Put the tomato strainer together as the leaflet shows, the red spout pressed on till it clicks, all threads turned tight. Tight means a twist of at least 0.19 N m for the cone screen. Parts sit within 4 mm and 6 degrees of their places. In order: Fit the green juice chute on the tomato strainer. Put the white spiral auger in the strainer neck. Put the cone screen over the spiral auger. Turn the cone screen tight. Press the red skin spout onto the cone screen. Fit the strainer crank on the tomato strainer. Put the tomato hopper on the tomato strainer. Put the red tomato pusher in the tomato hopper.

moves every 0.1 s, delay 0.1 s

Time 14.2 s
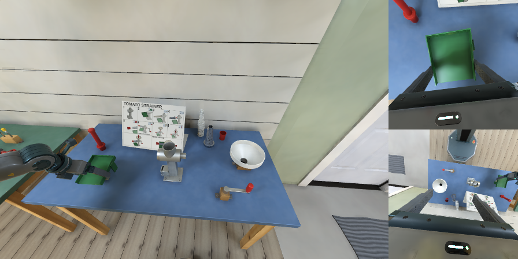C540 R530495341500600500400500509128e571462275 L381652343507594535600496491121e333560253

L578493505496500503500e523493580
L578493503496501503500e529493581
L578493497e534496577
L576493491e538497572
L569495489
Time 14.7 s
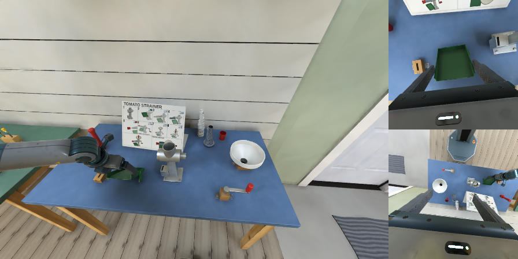C540 R530495341500600500400500509128e571462275 L414650345503595530600500491121e342558285

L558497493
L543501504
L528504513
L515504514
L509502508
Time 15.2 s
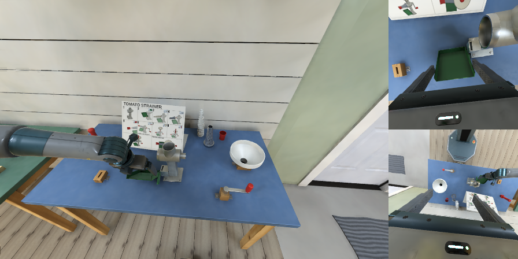C540 R530494341500600500400500509128e571462275 L436650344502596529600501491121e356559307

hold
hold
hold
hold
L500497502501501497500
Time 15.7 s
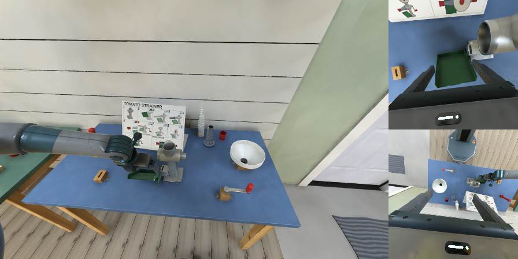C540 R530494341500600500400500509128e571462275 L437651347501596530600501491121e359559309

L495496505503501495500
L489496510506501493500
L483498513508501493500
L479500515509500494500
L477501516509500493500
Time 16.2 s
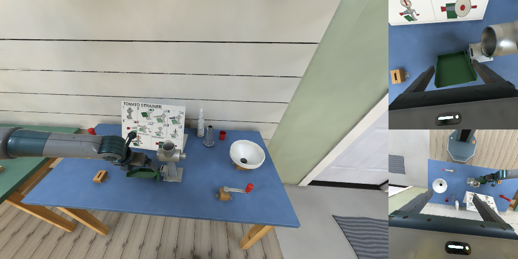C540 R530495341500600500400500509128e571462275 L434650350508594534599495490121e352560302

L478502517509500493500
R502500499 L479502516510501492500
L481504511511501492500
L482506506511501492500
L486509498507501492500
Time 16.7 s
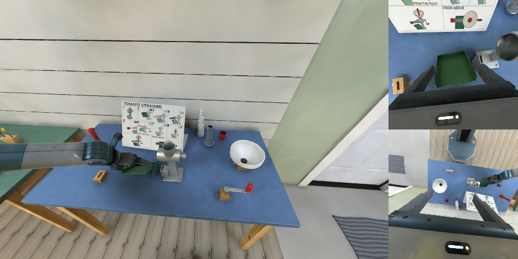C540 R530495341500600500400500509128e571462275 L425652357518587546598486488121e344562288

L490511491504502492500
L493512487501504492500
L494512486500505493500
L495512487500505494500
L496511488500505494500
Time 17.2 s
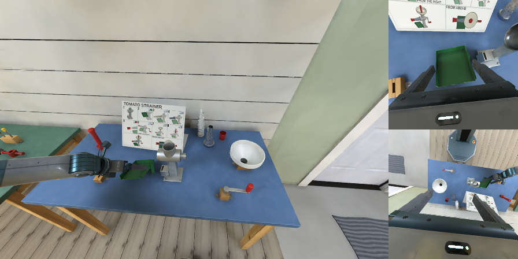C540 R530495341500600500400500509128e571462275 L421657354530581550596476483121e339564276

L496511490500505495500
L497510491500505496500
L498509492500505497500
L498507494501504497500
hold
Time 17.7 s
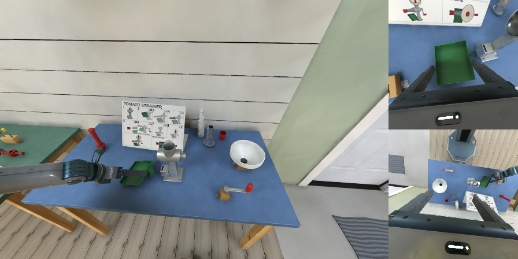C540 R530495341500600500400500509128e571462275 L419661350539579548592469476121e337565271

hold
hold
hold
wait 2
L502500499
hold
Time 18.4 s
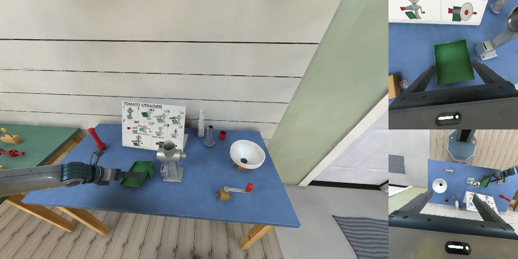C540 R530495341500600500400500509128e571462275 L418663350541578547591467474121e337565270

hold
hold
L501500499500500500510
hold
hold
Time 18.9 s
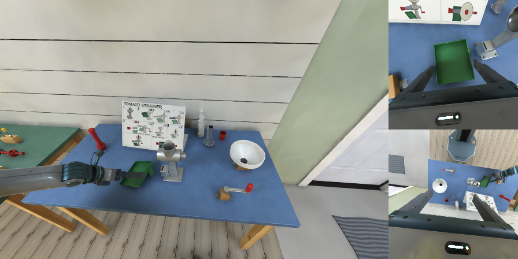C540 R530495341500600500400500509128e571462275 L419663350541578547591468474128e337565270

hold
L501499499499501500500
L502501499493502502500
L502503500487504503500
L503505499482505504500
L504506498480506505500
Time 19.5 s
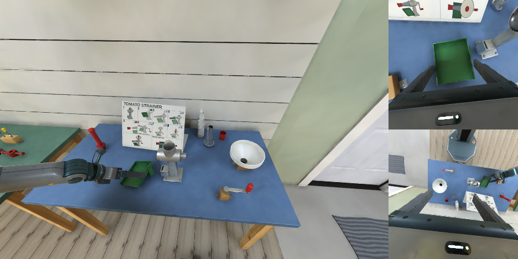C540 R530495341500600500400500509128e571462275 L419664350541581542591467475128e338564274

L505506497480506505500
L505505497482506504500
L503504497486504503500
L503502498
L502501498496501501500
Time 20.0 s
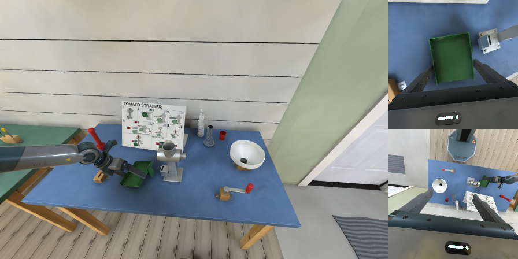C540 R530495341500600500400500509128e571462275 L420667349538591516591466476128e343561286

hold
hold
L500499499500500501477
hold
hold
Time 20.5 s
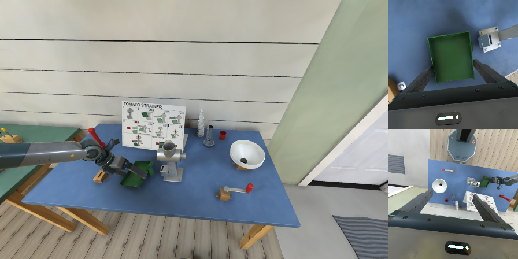C540 R530495341500600500400500509128e571462275 L420667349537592512591466476123e344561289

L501499499500500500500
hold
hold
hold
L501485499
L501472498500500501500
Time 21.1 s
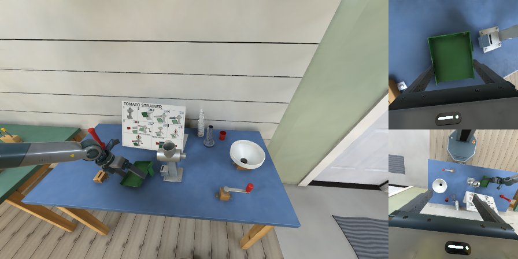C540 R530495341500600500400500509128e571462275 L420667349537592512591467476121e344561289

L505460497501498504500
L510456493503496507500
L519458487505493513500
Re498501504 L527462482507491519500e511496521
L533470484508489520500e522501540
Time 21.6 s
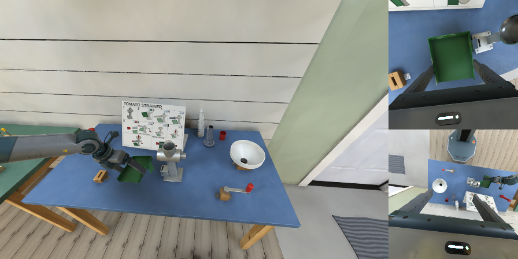C540 R530495341500600500400500509128e572462275 L424652346526595517595477480121e343557286

Re498501503 L538482490508489518500e534505555
L536493500507492513500
L529501510
L519504514
hold
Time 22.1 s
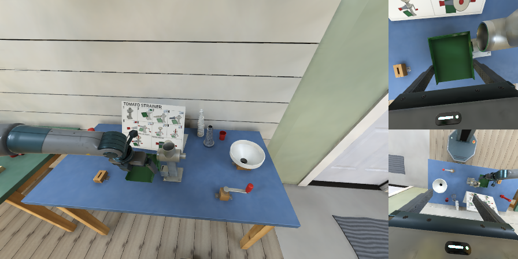C540 R530495341500600500400500509128e571462275 L437647345503596527600499491121e355558305

L504501504
hold
hold
L501498499
L501499499
